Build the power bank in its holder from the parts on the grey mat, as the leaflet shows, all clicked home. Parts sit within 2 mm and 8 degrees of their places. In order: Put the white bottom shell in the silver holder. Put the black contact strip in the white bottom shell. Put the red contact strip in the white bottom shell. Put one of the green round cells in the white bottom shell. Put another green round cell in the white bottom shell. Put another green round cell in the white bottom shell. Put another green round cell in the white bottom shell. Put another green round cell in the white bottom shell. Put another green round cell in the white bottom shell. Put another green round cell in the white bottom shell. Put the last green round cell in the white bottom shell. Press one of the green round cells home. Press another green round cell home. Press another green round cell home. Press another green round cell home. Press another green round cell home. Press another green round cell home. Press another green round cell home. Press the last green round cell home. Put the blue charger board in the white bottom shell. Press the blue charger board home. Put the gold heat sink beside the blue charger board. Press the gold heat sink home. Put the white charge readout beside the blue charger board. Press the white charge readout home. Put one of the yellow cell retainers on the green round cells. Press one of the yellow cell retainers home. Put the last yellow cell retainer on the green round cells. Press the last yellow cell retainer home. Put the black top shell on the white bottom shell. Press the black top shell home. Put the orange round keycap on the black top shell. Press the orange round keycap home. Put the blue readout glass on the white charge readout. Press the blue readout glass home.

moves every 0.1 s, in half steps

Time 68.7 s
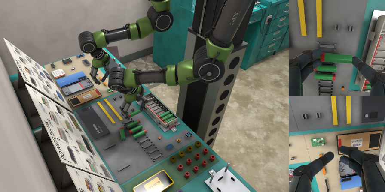C543 R447699493488599493419486444011t500485645i512514646m488514647e521621511 L494705444500600500583500556060t500538645i512461647m488461647e560621419

L632496536
L632498536500498500500
L626500535
L602504526
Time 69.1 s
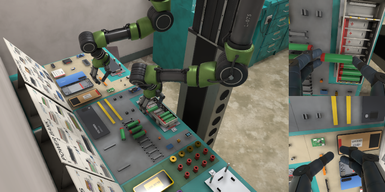C543 R447698493488599493419486444011t500485645i512514646m488514647e520621511 L515704450500600499583501556060t500538645i512461647m488461647e578622414

L572510518
L541518510
L520522506
hold
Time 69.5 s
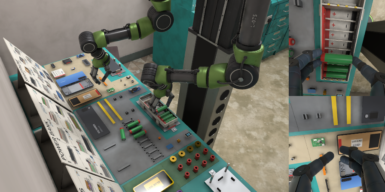C543 R447698493488599493419486444011t500485645i512514646m488514647e520621511 L524707452500600500583500556060t500538645i512461647m488461647e584621411

hold
hold
L503502499
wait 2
Lt500498500i500502500m500502500
Lt500499500i500500501m500500501
Lt500501500i500498500m500498500
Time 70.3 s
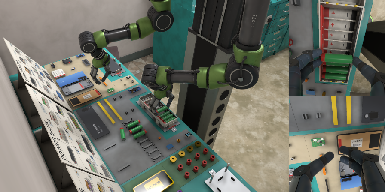C543 R447699493488599493419486444011t500485645i512514646m488514647e520621511 L524708452500600500583500556060t500539645i512461647m488461647e584621411

Lt500503500i500497500m500497500
Lt500504500i500495500m500495500
Lt500507500i500493500m500492500
L500502500i500495500
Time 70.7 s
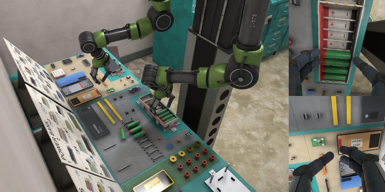C543 R447698493488599493419486444011t500485645i512514646m488514647e520621511 L524708452500600500583500556067t500542645i512457647m488458647e584621411

Lm500497500
hold
hold
L498492499500504500500
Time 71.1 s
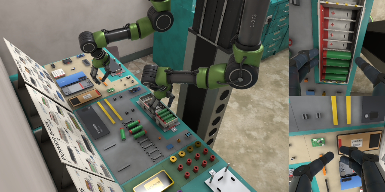C543 R447698493488599493419486444011t500485645i512514646m488514647e520621511 L524708452500600500583500556076t500547645i512454647m488454647e584621411

L494478494500510500500
L473472482500534500500
L446478462500568500500
L419488445498600506500
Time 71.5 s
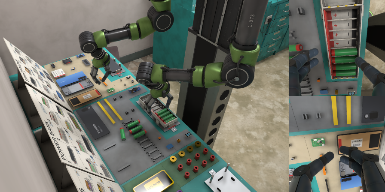C543 R447698493488599493419486444011t500485645i512514646m488514647e520621511 L520705449499600500591500542076t500547645i512454647m488454647e581621413

L406496436499616516500
L400498430499626516500
L399498429495632508500
L399498429491636499500
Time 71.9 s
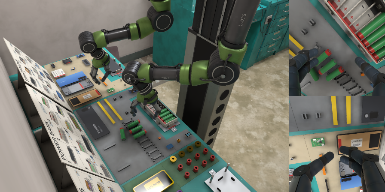C543 R447699493488599493419486444011t500485645i512514646m488514647e520621511 L502705437492600504594508468076t500547645i512454647m488454647e570622417

L397498428488634490500
L397498428487632487500
L397498428488630492500
L410506436491614496500
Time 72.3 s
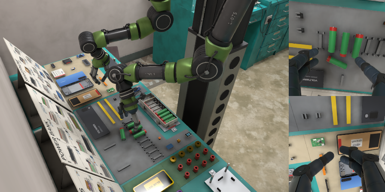C543 R447699493488599493419486444011t500485645i512514646m488514647e520621511 L487705428499600503557503418076t500547645i512454647m488454647e557621420

L436522451494584498500
L464528471496552499500
hold
L496512495499512502500
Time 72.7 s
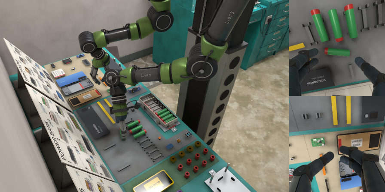C543 R447699493488599493419486444011t500485645i512514646m488514647e521621511 L479708421501600500523500403076t500547645i512454647m488454647e553620421

hold
hold
hold
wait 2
L503512499
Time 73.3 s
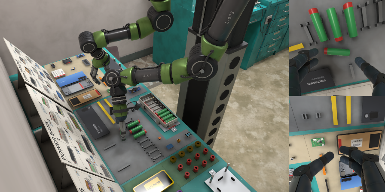C543 R447699493488599493419486444011t500485645i512514646m488514647e521621511 L479709421500600500522500402076t500547645i512454647m488454647e553620421

L504528501500498500500
L504540501
L504542501
L504530501499498502500
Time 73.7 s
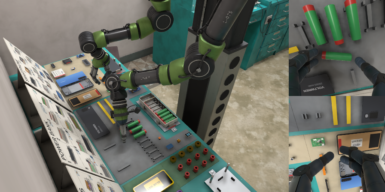C543 R447699493488599493419486444011t500485645i512514646m488514647e521621511 L479715421501600500522500403076t500547645i512454647m488454647e550619421

hold
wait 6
L503500499
hold
hold
